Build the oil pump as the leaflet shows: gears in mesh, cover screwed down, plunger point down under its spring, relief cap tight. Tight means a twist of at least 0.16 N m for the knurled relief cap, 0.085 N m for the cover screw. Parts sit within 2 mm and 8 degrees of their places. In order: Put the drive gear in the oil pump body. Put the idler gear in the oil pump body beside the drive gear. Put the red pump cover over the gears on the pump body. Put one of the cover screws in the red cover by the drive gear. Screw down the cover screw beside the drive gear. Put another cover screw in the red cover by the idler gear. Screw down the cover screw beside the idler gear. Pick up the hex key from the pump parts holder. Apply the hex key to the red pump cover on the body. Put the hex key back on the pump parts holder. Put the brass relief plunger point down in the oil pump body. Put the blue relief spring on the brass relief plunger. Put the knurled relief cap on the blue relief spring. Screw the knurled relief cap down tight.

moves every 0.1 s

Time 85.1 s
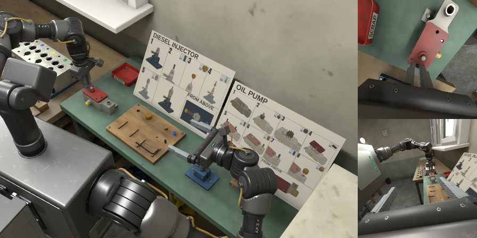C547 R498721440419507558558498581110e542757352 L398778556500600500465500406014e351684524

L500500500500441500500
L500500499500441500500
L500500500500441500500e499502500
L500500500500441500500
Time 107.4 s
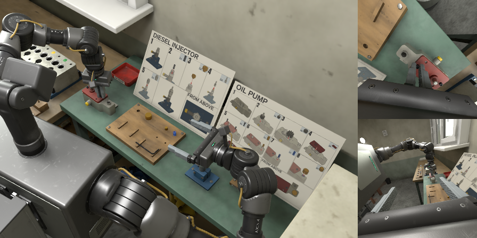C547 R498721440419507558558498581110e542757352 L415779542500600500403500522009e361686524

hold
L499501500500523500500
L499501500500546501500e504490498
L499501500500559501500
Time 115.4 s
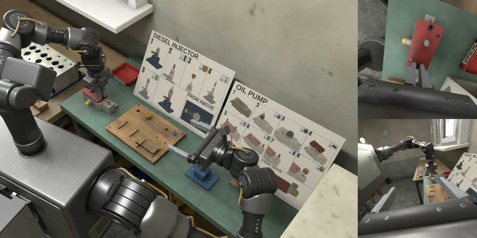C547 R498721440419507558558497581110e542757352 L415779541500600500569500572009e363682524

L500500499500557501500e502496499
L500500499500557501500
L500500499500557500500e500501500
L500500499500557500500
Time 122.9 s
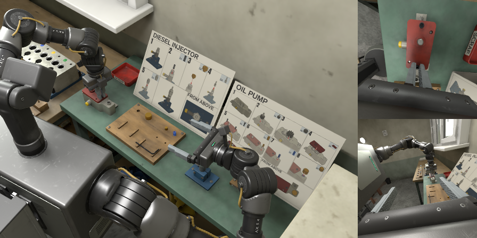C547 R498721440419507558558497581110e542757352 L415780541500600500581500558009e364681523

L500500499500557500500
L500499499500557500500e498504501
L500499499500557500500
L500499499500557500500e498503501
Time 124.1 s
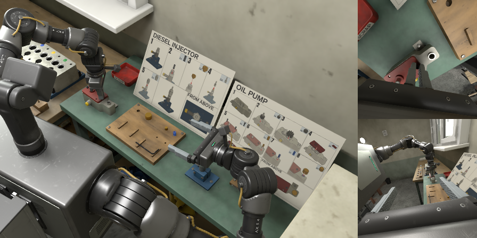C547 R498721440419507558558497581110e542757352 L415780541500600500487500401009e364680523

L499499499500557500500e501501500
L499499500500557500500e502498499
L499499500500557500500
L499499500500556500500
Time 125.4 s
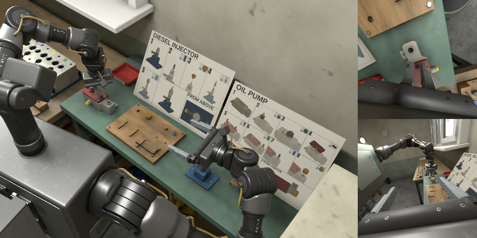C547 R498721440419507558558497581110e542757352 L415780541499600500403499474019e366678522

hold
hold
L500500500500496499500
L500500499500489499500
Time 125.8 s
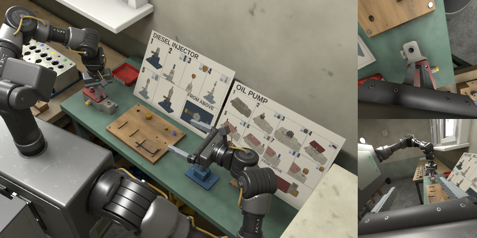C547 R498721440419507558558498581110e542757352 L415780541500600500404500470014e366678522

L499501499500475500500
L499501500500458500500
L499500501500445500500
L500500500500440500500
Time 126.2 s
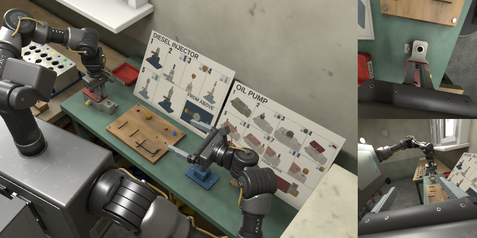C547 R498721440419507558558498581110e542757352 L415780541500600500436500423014e363681523

L500500500500440500500
L500501499500440500500
L500500500500440500500
L500500500500440500500
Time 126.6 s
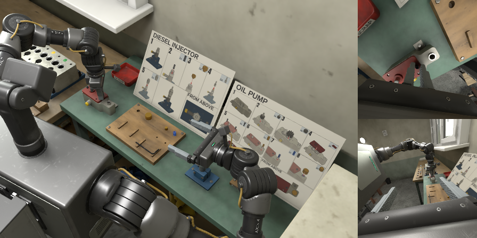C547 R498721440419507558558497581110e542757352 L415780541500600500502500400014e361686524

L500500500500440500500e499507501
L500500500500440500500e501500500
L500499500500441500500
L500499500500440500500e500500500
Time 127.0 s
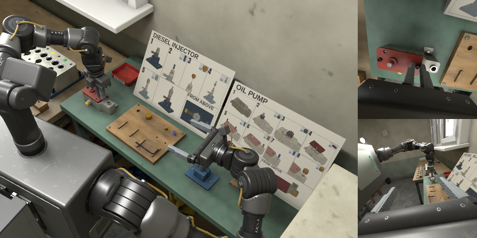C547 R498721440419507558558497581110e542757352 L415780541500600500574500433014e361688525

L500500500500440500500e500499500
L500500500500440500500
L500500499500440500500e500500500
L499500499500440500500
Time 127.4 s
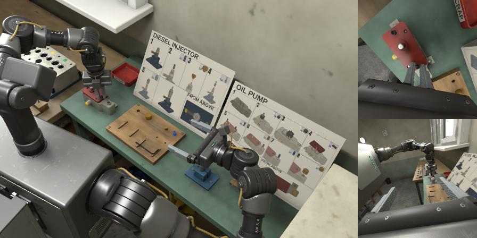C547 R498721440419507558558498581110e542757352 L415780541500600500598500517014e361688525

L500500500500440500500e503495499
L500500500500440500500
L500500500500440500500e500499500
L500500500500440500500e500500500
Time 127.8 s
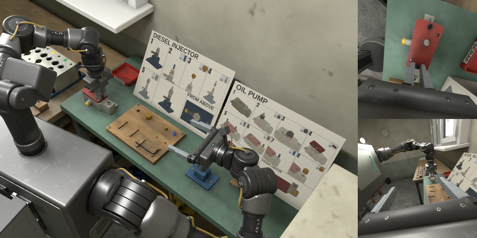C547 R498721440419507558558497581110e542757352 L415780541500600500555500583014e361688525

L500500500500440500500
L500500500500440500500e500499500
L500500500500440500500e499498500
L500500500500440500500e502494499
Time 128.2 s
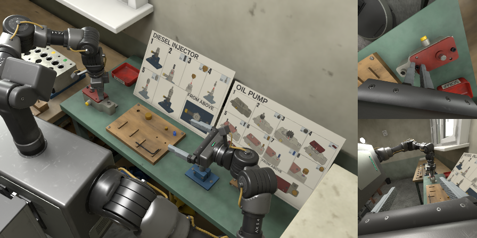C547 R498721440419507558558497581110e542757352 L415780541500600500478500597014e361688525

L500500499500452500500
L500499500500474500500
hold
hold
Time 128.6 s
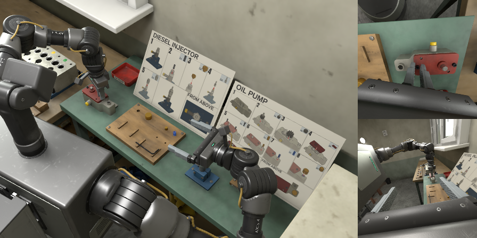C547 R498721440419507558558497581110e542757352 L415780541499600500447500585014e361688525

L500500500500500499486
hold
L500500500500500500500
hold
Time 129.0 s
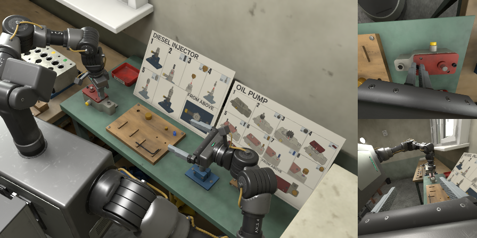C547 R498721440419507558558497581110e542757352 L415780541500600500447500585009e361688525

L500500500500512500500
L500500500500532500500e502492499
L500500500500549500500
L500500500500555500500
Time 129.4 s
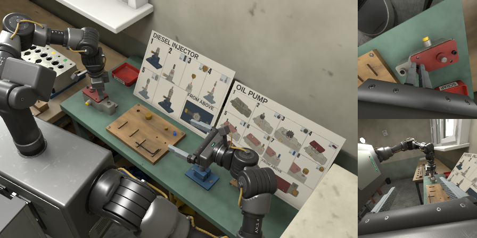C547 R498721440419507558558497581110e542757352 L415780541500600500480500598009e362685524

L500500500500557500500e504489498
L500500499500557500500
L500500499500557500500
L500500499500557500500e502496499
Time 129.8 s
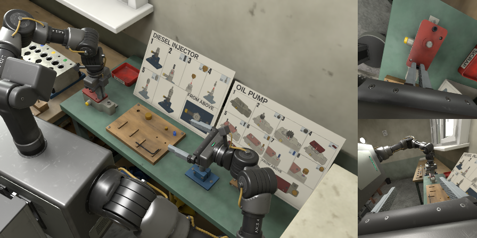C547 R498721440419507558558498581110e542757352 L415780541500600500562500579009e363682524

L500500499500557500500
L500499499501557500500e501500500
L500499499501557500500
L500499499500557500500e500501500
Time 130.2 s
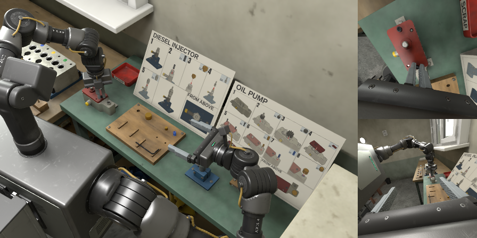C547 R498721440419507558558497581110e542757352 L415780541500600500599500514009e364681523

L500499499500557500500
L500499499500557500500e500501500
L500499499500557500500e498503501
L499499499500557500500
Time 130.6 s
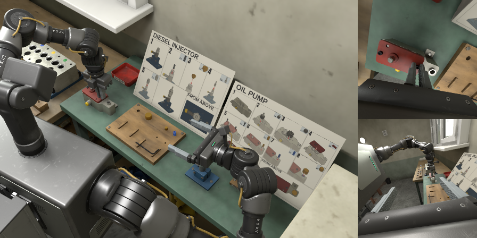C547 R498721440419507558558498581110e542757352 L415780541500600500580500440009e364681523

L499499499500557500500e501500500
L499499499500556501500
L499499499500556501500e499504501
L499499499500557500500
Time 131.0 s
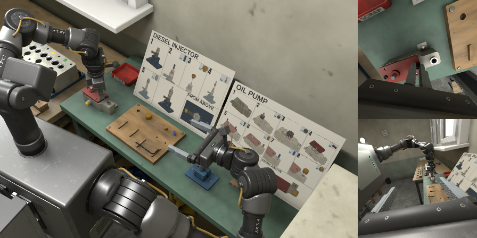C547 R498721440419507558558498581110e542757352 L415780541500600500517501401009e364680523

L499499499499557500500e498503501
L499499499500557500500
L499499499500557500500e500500500
L499499500500557500500e501500500
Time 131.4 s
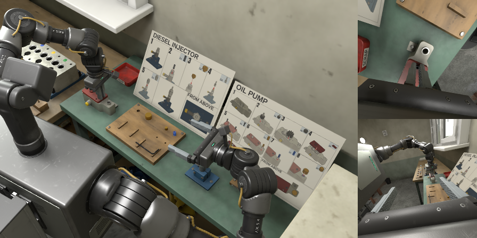C547 R498721440419507558558498581110e542757352 L415780541500600500443500418009e364680523

L499499500500557501500
L499499500500557501500
L499499500500546500500
L499499500500525500500
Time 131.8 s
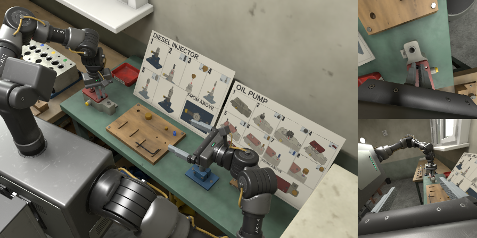C547 R498721440419507558558498581110e542757352 L415780541500600500404500472009e365679523

hold
hold
hold
L499499500500499500510
L499499500500499500505
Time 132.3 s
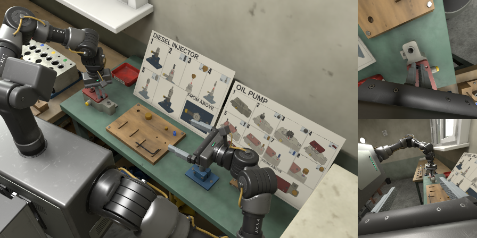C547 R498721440419507558558498581110e542757352 L415780541500600500403500474009e365678523

hold
hold
hold
hold
L501500500500499500500
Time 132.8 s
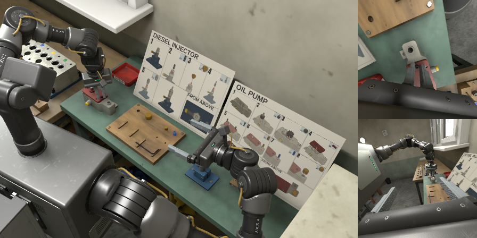C547 R498721440419507558558497581110e542757352 L415780541500600500404500473014e365678523

L500500500500493500500
L500500499500483500500
L500500500500466500500
L500500500500451500500
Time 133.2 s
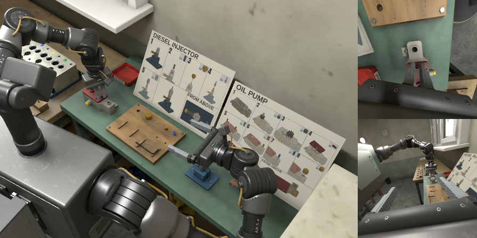C547 R498721440419507558558497581110e542757352 L415780541500600500416500445014e364680523

L500500500500442500500
L500500500500440500500
L500500500500440500500
L500500500500440500500
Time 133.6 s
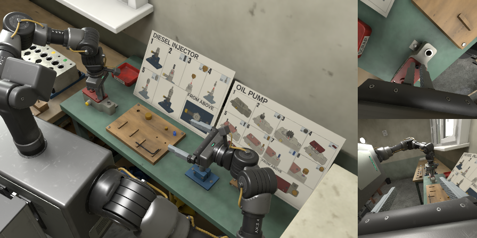C547 R498721440419507558558497581110e542757352 L415780541500600500482500402014e362684524

L500500500500440500500
L500500499500440500500e497507501
L500500500500440500500e500501500
L500500500500440500500
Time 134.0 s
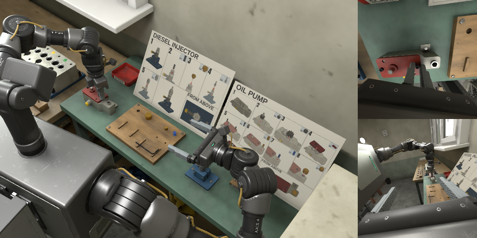C547 R498721440419507558558498581110e542757352 L415780541500600500559500419014e361688525

L500499500500440500500e500500500
L499500500500440500500e499499500
L500500500500441500500
L500500500500440500500e500500500
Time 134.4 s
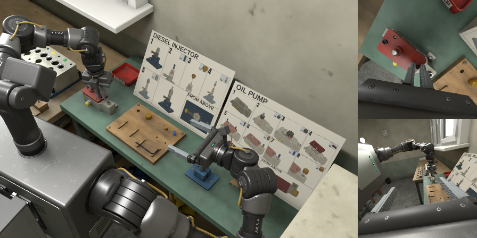C547 R498721440419507558558497581110e542757352 L415780541500600500599500487014e361688525

L500500499500440500500e499499500
L500500499500439500500e502495499
L500500500500440500500
L500499500500440500500e500500500
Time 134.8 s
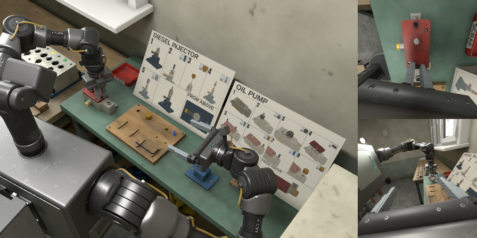C547 R498721440419507558558498581110e542757352 L415780541500600500578500563014e361688525

L500499500500440500500e500498500
L500500500500440500500
L500500500500440500500e500500500
L500500500500439500500e500500500
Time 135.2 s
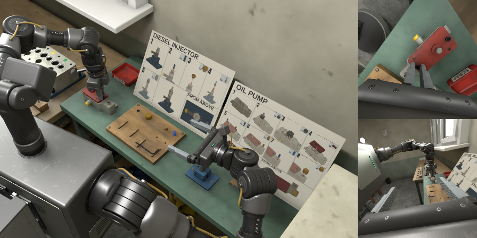C547 R498721440419507558558498581110e542757352 L415780541500600500508500600014e361688525

L500500500500439500500e500500500
L500500500500444500500e500499500
L499500500500463500500
L499500500500484500500
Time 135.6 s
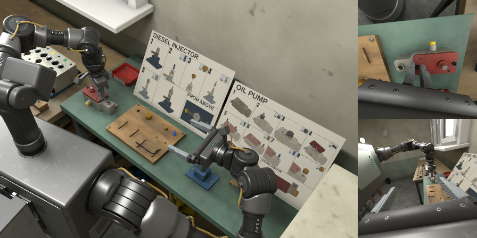C547 R498721440419507558558497581110e542757352 L415780541500600500448500585014e361687525

hold
L500500500500500500486
hold
hold
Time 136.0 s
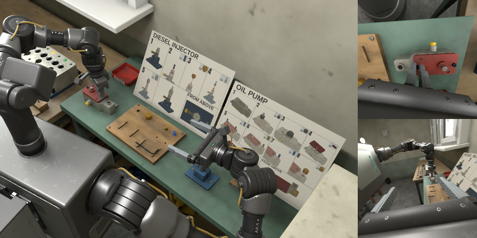C547 R498721440419507558558498581110e542757352 L415780541500600500447500585008e361688525

hold
L500500500500504500500
L500500500500521500500
L500500500500541500500e504489498
L500500500500554500500
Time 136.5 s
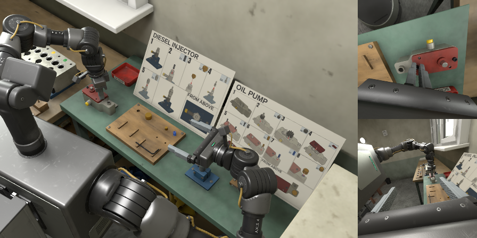C547 R498721440419507558558497581110e542757352 L415780541500600500470500595008e362686524

L500500500500557500500
L500500499500557500500
L500499499500557500500
L500499499500557500500
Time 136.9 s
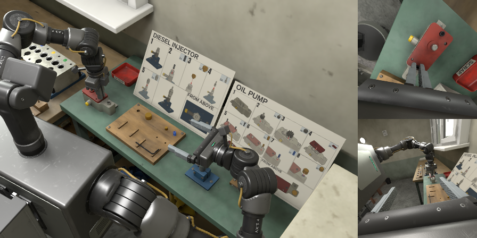C547 R498721440419507558558498581110e542757352 L415780541500600500545500589008e363682524

L500499499500557500500
L500499499500557500500e503496499
L500499499500557500500e499503501
L500499499500557500500
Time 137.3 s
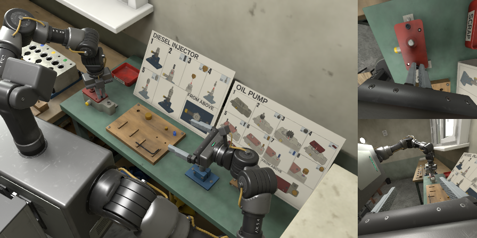C547 R498721440419507558558498581110e542757352 L415780542500600500595500533008e364681523

L500499499500557500500e501500500
L500499499500557500500
L500499499500557500500e499501500
L499499499500557500500
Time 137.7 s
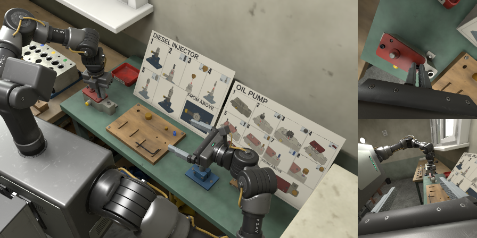C547 R498721440419507558558498581110e542757352 L415780542500600500590500457008e364680523

L499499499500556500500e498503501
L499499499500556500500
L499499499500556500500e500500500
L499499499500557500500e500501500
